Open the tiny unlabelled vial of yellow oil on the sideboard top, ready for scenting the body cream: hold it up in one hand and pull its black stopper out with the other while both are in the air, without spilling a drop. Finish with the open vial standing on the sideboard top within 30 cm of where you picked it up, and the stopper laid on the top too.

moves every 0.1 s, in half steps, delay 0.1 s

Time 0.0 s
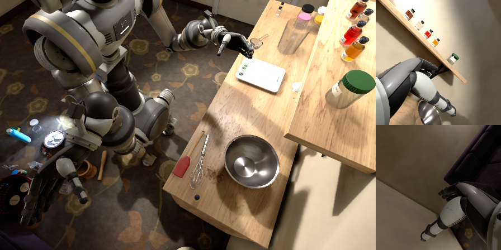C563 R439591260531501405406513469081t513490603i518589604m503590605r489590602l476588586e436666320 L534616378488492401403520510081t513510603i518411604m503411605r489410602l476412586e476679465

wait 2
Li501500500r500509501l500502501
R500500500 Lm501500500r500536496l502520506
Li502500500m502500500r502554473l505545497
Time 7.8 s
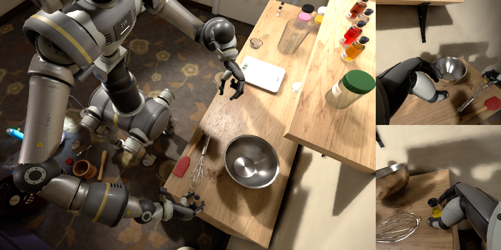C563 R504692274555558560574498433019t512517604i513561605m505537563r491534556l482533550e401625282 L530640354468577444415502553027t513480605i520441605m505441605r492466556l482467550e514657453

hold
Rt500503500i500496500
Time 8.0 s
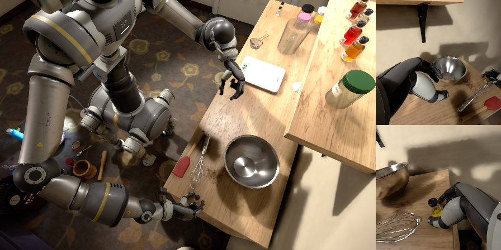C563 R504692274555558560574498433017t513519604i513560605m505536563r491534556l482533550e401625282 L530640354468577444415502553027t513480605i520441605m505441605r492466556l482467550e514657453

Rt500503500i500497500
Rt500503500i500496500
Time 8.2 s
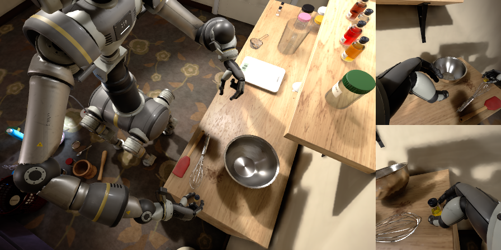C563 R504692274555558560574498433014t513520604i513558605m505537563r491534556l482533550e401625282 L530640354468577444415502553027t513480605i520441605m505441605r492466556l482467550e514657453

Rt500504500
Rt500504500i500496500
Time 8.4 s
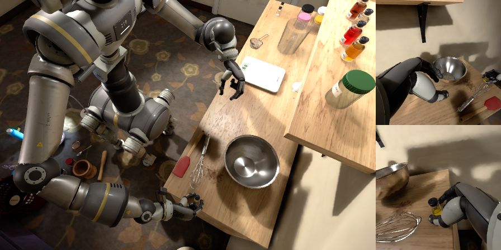C563 R504692274555558560574498433011t513522604i513556605m505537563r491534556l482533550e401625282 L530640354468577444415502553027t513480605i520441605m505441605r492466556l482467550e514657453

Rt500504500i500496500
Rt500499500
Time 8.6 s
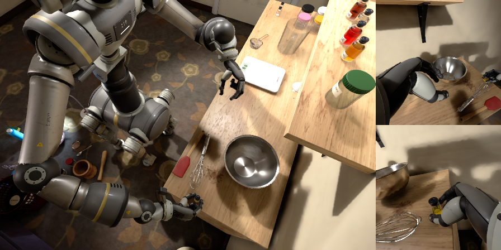C563 R504692274555558560574498433009t513524604i513554605m505537563r491534556l482533550e401625282 L530640354468577444415502553027t513480605i520441605m505441605r492466556l482467550e514657453

Rt500505499i500496499m500500499r500500499
Rt501511497i502491497m500500497r500500497l501500498
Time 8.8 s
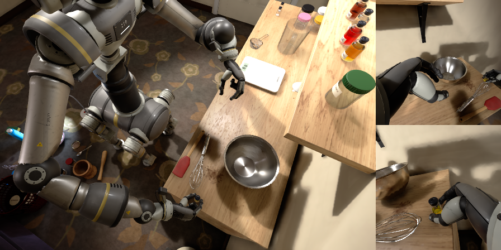C563 R504692274555558560574498433009t513523605i513553605m505537563r491534556l482533550e401625282 L530640354468577444415502553027t513480605i520441605m505441605r492466556l482467550e514657453

Rt501517495i502487495
R500496500i502487495m500500497 L499500498
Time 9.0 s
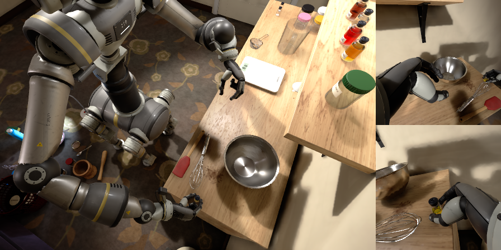C563 R504692274555558560574498433007t513525604i513552605m505537561r491534554l482533549e401625282 L530640354468577444415502553027t513480605i520441605m505441605r492466556l482467550e514657453

R500480503t502516495i502486495m500500497r500500498l501500498 L496500488503504495500
R502460509r500500498 L490502475508508491500
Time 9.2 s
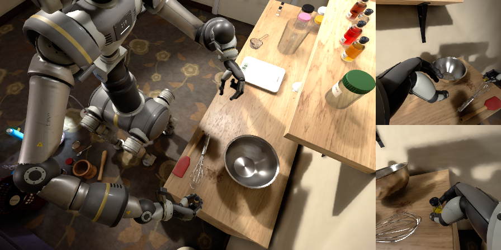C563 R504691274555558560574498433006t512526604i513552604m505537559r492534553l482533548e400624282 L530640354468577445415502553027t513480605i520441605m505441605r492466556l482467550e514657452

R507438525500498500500i502486495m500500497r500500498l500500498 L484502464512514486500
R512424544500496500500t502516494i502485495r500500498l500500498 L483504460516518482500
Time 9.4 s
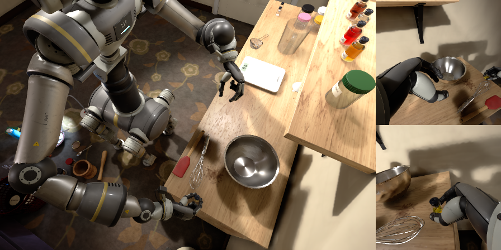C563 R504686275555558560574498433005t513526604i513552605m505537558r492534552l483533546e398620281 L528641351469580449418504556027t513480605i520441605m505441605r492466556l482467550e516655448

R519428565500494500500t502517494m500500497r500500498 L483504460518520478500
R522440582500492500500r500500498l500500498 L484506461518520478500
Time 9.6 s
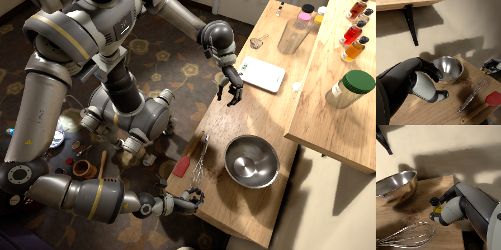C563 R506677281554558561576498435005t513527604i513552605m506537556r492533551l482533545e397614280 L527641346472585456422506563027t513480605i520441605m505441605r492466556l482467550e518652443

R524454591500490500500t501516495i503484494m500500498r500501498l500501498 L484508464520520477500
R526466597500490500500 L484508464520520477500
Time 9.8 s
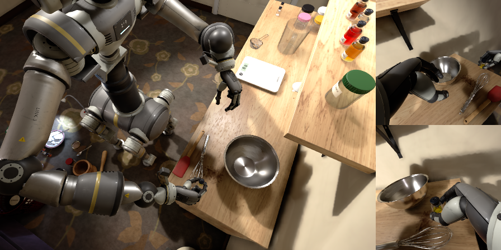C563 R508673288553558562577498436005t513527604i513552605m506537555r492533550l482533545e398612280 L526642343475589463427508567027t513480605i520441605m505441605r492466556l482467550e519651441

R529476600500490500500 L484510464518520478500
R529482600500492500500m500501499r500501499l500501499 L485512466519520479500
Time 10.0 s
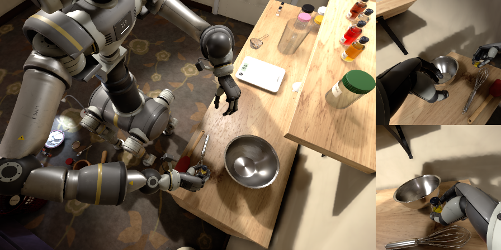C563 R510669298551558564579498439005t513527604i513552605m506537554r492534549l482534543e400610279 L524643340481594471433509574027t513480605i520441605m505441605r492466556l482467550e520648436

R528488598500492500500 L484516467521520478500
R524490591500494500500 L482518465520520477500
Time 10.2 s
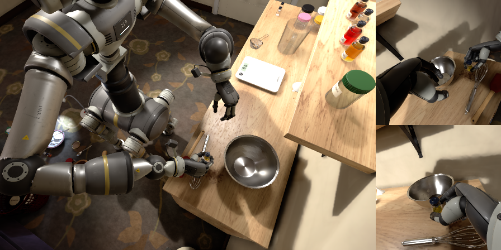C563 R514666312548558566581498442005t512527604i514552605m506537553r492535548l482534543e406611279 L522645335488598482441508580027t513480605i520441605m505441605r492466556l482467550e521644429

R518494570500496500500e535506502 L482526465517520479500
R512498547t502516494r499501499 L484532467515518480500
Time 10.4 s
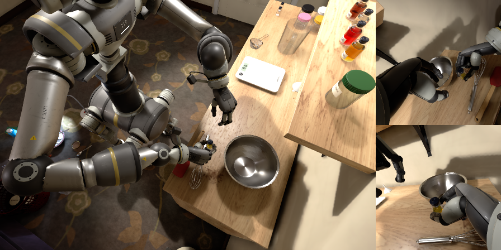C563 R517665322547558567583498444005t512527604i514552605m506538553r492535548l482535543e410612279 L521647332496599489448507585027t513480605i520441605m505441605r492466556l482467550e521642425

R506498523 L486534473510512487500
L489530480
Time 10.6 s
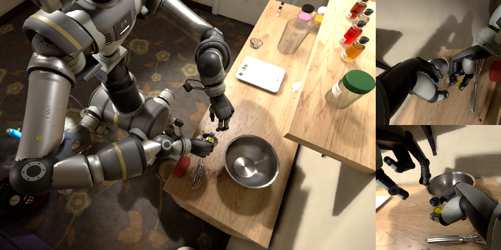C563 R518665326546558567583498444005t512527604i514552605m506538553r491535547l482535542e412612280 L519651329502600495454505589027t513480605i520441605m505441605r492466556l482467550e520641422

L495518491
L497506497
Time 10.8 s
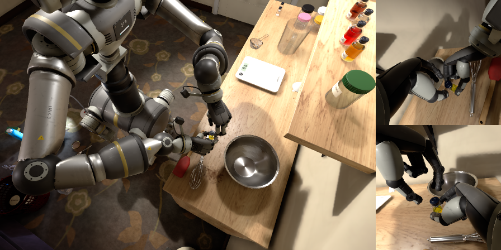C563 R518665326546558567583498444005t512527604i514552605m506538553r491536547l482535542e412612280 L518653327503600496455505589027t513480605i520441605m505441605r492466556l482467550e520642422

hold
L500500500
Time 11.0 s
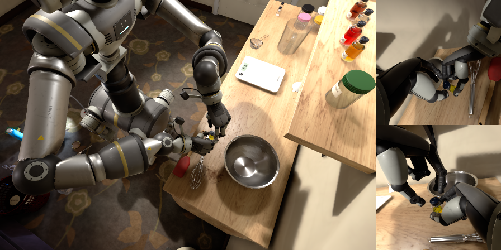C563 R518665326546558567583498444005t512527604i514552605m506538553r491536547l482535542e412612280 L518654327502600495455505589027t513480605i520441605m505441605r492466556l482467550e519642422

hold
L499502498502500499500
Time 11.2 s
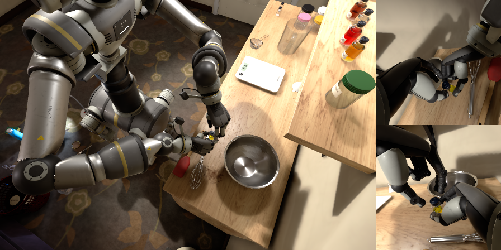C563 R518665326546558567583498444005t512527604i514552605m506538553r491536547l482535542e412612280 L518654327502600495455505589027t513480605i520441605m505441605r492466556l482467550e519642422

L496504495502500496500
L493506495501500494500
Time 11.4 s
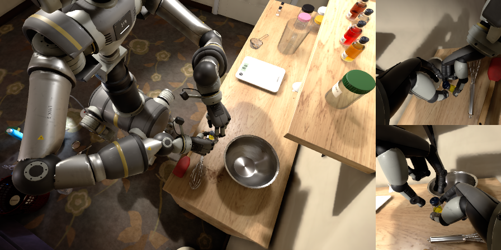C563 R518665326546558567583498444005t512527604i514552605m506538553r491536547l482535542e412612280 L518654327503600496455505589027t513480605i520441605m505441605r492466556l482467550e519642421

Rt503516495 L495508497501500494500
L497510497
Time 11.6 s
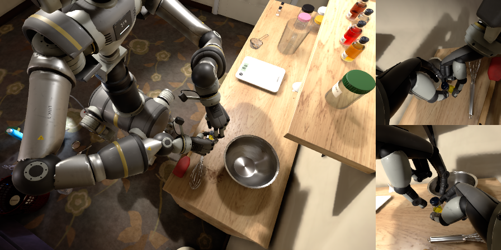C563 R518665326546558567583498444005t512527604i514552605m506538553r491536547l482535542e412612280 L517655326505600496455506589027t513480605i520441605m505441605r492466556l482467550e519642421

L499512498
L500510500
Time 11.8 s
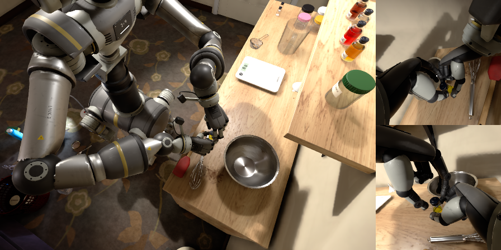C563 R518665326546558567583498444006t513527604i514552605m506538553r491536547l482535542e412612280 L517656326506600497455506589027t513480605i520441605m505441605r492466556l482467550e519643421

L501506502
hold
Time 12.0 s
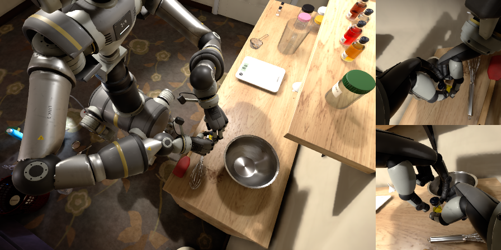C563 R518665326546558567583498444006t514527604i514552605m506538553r491536547l482535542e412612280 L517657326506600496455506589027t513480605i520441605m505441605r492466556l482467550e518643421

L500502500
hold
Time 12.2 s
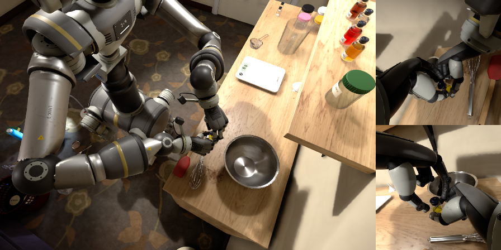C563 R518665326546558567583498444006t514527604i514552605m506538553r491536547l482535542e412612280 L517657326506600496455506589027t513480605i520441605m505441605r492466556l482467550e518643421

hold
Lt500497500i500501500m500502500
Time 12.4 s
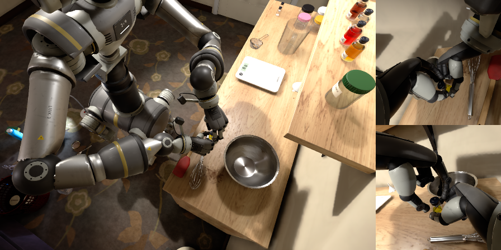C563 R518665326546558567583498444006t514527604i514552605m506538553r491536547l482535542e412612280 L517657326506600496455506589027t513480605i520441605m505441605r492466556l482467550e518643421

R500500500 Lt500493500i500505500m500505500
hold
Lt500494500i500505500m500505500
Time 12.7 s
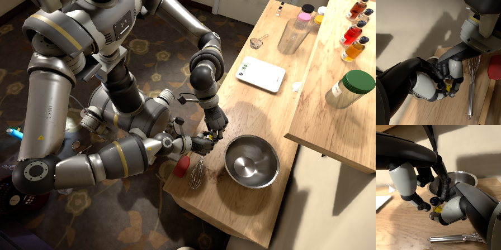C563 R518665326546558567583498444006t514527604i514552605m506538553r491536547l482535542e412612280 L517657326506600496455506589018t513475605i520444605m505444605r492466556l482467550e518643421

Lt500495500i500505500m500505500
Lt500495500i500505500m500505500
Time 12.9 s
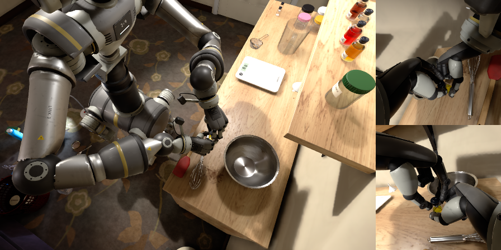C563 R518665326546558567583498444005t514527604i514552605m506538553r491536547l482535542e412612280 L517658326506600497455506589015t513474605i520446605m505446605r492466556l482467550e518643421

Lt500498499i500501500m500501500
Lt501487495i499504498m500505497r500500499l501500499
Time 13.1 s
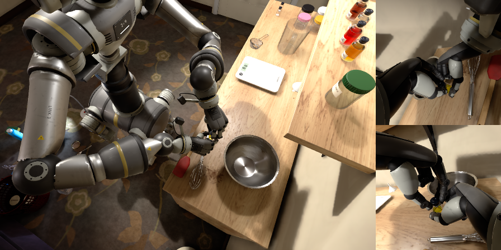C563 R518665326546558567583498444006t514527604i514552605m506538553r491536547l482535542e412612280 L517657326506600497455506589013t513474606i520448606m505448606r492466556l482467550e518643421

Lt502476490i498509496m499510495r500500497l501500498
Lt503470486i497514495m499514493
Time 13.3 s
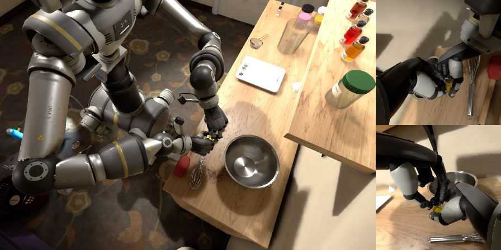C563 R518665326546558567583498444005t514527604i514552605m506538553r491536547l482535542e412612280 L517657326506600497455506589012t513472604i520448605m505448605r492466555l482467550e518643421

Ll501500498
Rt500517494i502483494 Lt503474487r500500498l500500498
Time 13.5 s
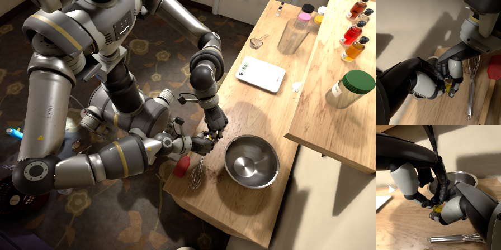C563 R518665326546558567583498444000t515531603i514548604m506538553r491536547l482535542e412612280 L517657326506600496455506589009t513469604i520447605m504448605r492466553l482467548e518643421

Rt499508497i500492497m500500499 Lt503476488i498516493r500500498
Rt499505499i501495499 Lt501476488i498517493r500500498l500500498
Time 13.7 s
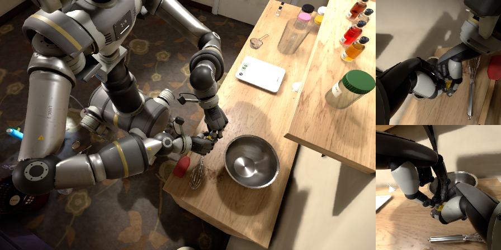C563 R518665326546558567583498444000t514532603i514547603m506538553r491536547l482535542e412612280 L517657326506600496455506589009t515468604i520446606m504449605r492466552l482467547e518643421

Rt499506498i501493498
Rt499503499i500497499 Lr500500498l500499498
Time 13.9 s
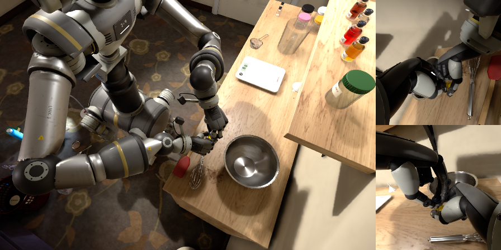C563 R518665326546558567583498444000t514532603i514546604m506538552r491536547l482535542e412612280 L517657326506600496455506589008t514468603i521447605m504450604r492467551l482467546e518643421

Rt499504499m500500501
Rl500500501
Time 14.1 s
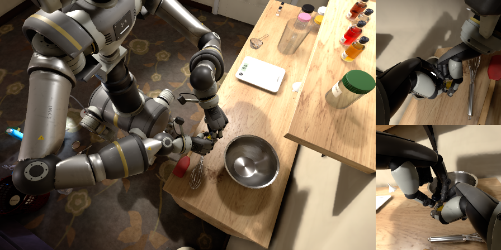C563 R518665326546558567583498444000t514531603i514547604m506538552r491536547l482535542e412612280 L517657326506600496455506589007t514468603i521447605m504450604r492467550l482466545e518643421

Lt501477489r500499498l500499498
hold
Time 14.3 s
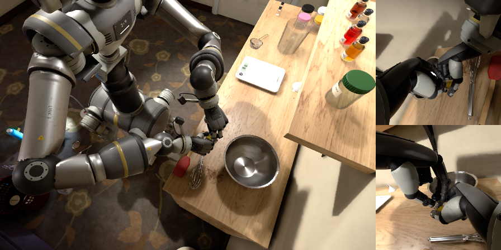C563 R518665326546558567583498444000t514531604i514547604m506538553r491536547l481535543e412612280 L517657326506600496455506589007t513468603i521447605m504450604r492466549l482465544e518643421

hold
hold
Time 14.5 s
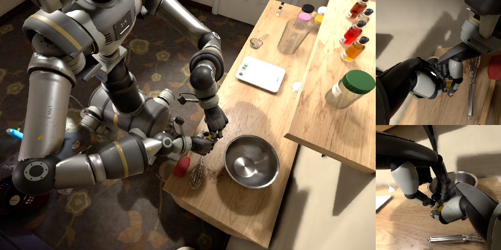C563 R518665326546558567583498444000t513532603i514547604m506538553r491536547l481535543e412612280 L517657326506600496455506589000t513464602i520450604m504452603r492466548l482465543e518643421

Lt503479489i497512495r500499499
Rt501506498i501496499 Lt502492496i498506498m500504499
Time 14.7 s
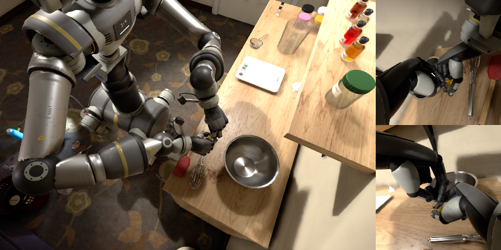C563 R518665326546558567583498444000t513532603i514546603m506538553r491536547l481535543e412612280 L517657326506600496455506589000t513457599i520453603m504456602r492465548l482465543e518643421

Rt501508497i501494498 Lt501497499i499504499m501501500r500499500
Rt502509497i501494498 Lt500511505i501494502m501496503r500501508l501502507
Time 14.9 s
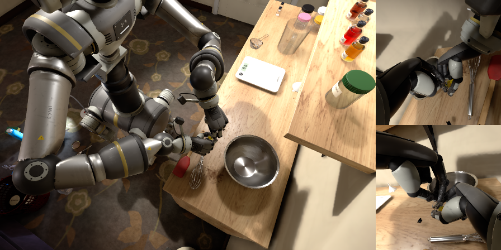C563 R518665326546558567583498444000t513532603i514546603m506538553r491536547l481535543e412612280 L517657326506600496455506589000t513457599i519453604m504456602r492465547l482465543e518643421

Lt499507505m501499503
Ri501494498 Lm500501502
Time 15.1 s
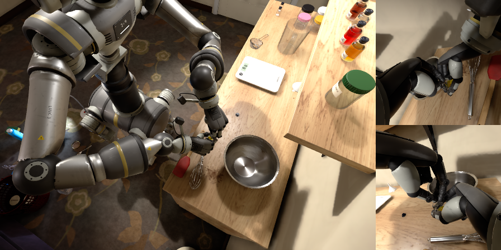C563 R518665326546558567583498444000t514533603i514545603m506538553r491536547l481535543e412612280 L517657326506600496455506589000t513463603i520449605m505453604r492466553l482467548e518643421

Lt499500502m500503501
Li500501500m500501500
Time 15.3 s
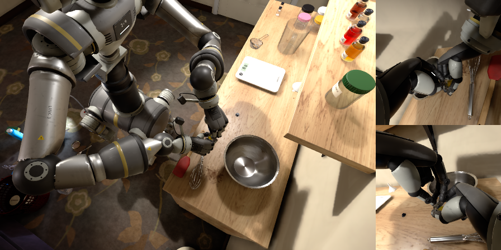C563 R518665326546558567583498444000t514533603i514545603m506538553r491536547l481535543e412612280 L517657326506600496455506589000t513463604i520447605m505455605r492466555l482467550e518643421

Lt501492497i499506499m500504498r500500499l500500499
Lt501487494i499509498m500507497r500500497l500500498
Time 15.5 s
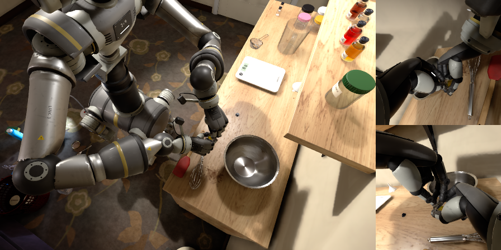C563 R518665326546558567583498444000t514533603i514545603m506538553r491536547l481535543e412612280 L517657326506600496455506589000t513463605i520448605m505455605r492466555l482467550e518643421

Lt501487494
Lt500492496i499505498m499505497l500500498
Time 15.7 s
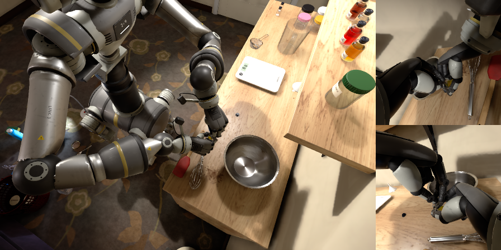C563 R518665326546558567583498444000t514533603i514545603m506538553r491536547l481535543e412612280 L517657326506600496455506589000t514458602i520451605m506457605r492466553l482467548e518643421

Rt501510496i501493497 Lt499498499i499502499m499503498r500500498l500500498
Rt501511496i501491497
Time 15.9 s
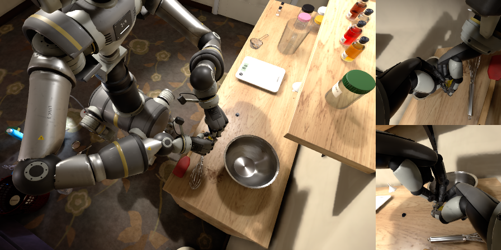C563 R518665326546558567583498444000t513533603i514545603m506538553r491536547l481535543e412612280 L517657326506600496455506589000t514457602i520451605m505457604r492466552l482467547e518643421

Rt502513495i502489496 Lt499499500
Ri502490496
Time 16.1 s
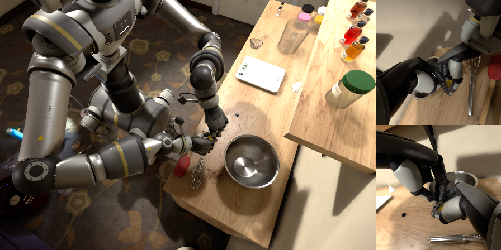C563 R518665326546558567583498444000t513533603i514544603m506538553r491536547l481535543e412612280 L517657326506600496455506589000t514458602i519451605m505457604r492466551l482467546e518643421

Rt502511496i502491497 Lr500500501
Rt502513495i501490496 Ll500500501
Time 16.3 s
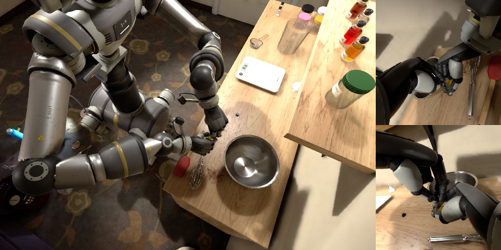C563 R518665326546558567583498444000t513533603i515544603m506538553r491536547l481535543e412612280 L517657326506600496455506589000t514458603i519451605m505457604r492466551l482467546e518643421

hold
hold
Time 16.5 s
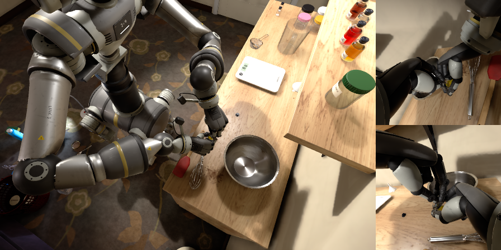C563 R518665326546558567583498444000t513533603i515544604m506538553r491536547l481535543e412612280 L517657326506600496455506589000t514458603i519451605m505457604r492466552l482467547e518643421

hold
hold
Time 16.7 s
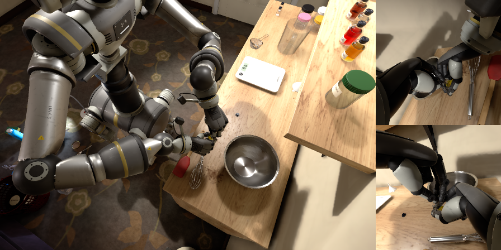C563 R518665326546558567583498444000t513533603i515544604m506538553r491536547l481535543e412612280 L517657326506600496455506589000t514458603i519451605m505457604r492466552l482467547e518643421

hold
hold
